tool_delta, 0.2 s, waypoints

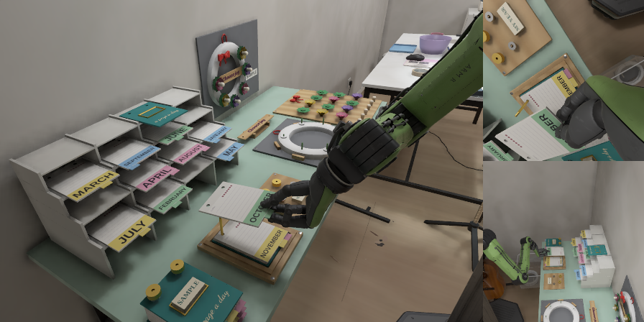R 32 396 461, -94 28 20, 28 96 -4, 0, tips 15 41 123, 24 52 126, 6 53 125, -10 42 56. Base. Camera 518, -3 53 85, 100 5 0

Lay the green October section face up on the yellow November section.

R505505490500500500500t511551459i490468480m498473480r500501500 B500500500
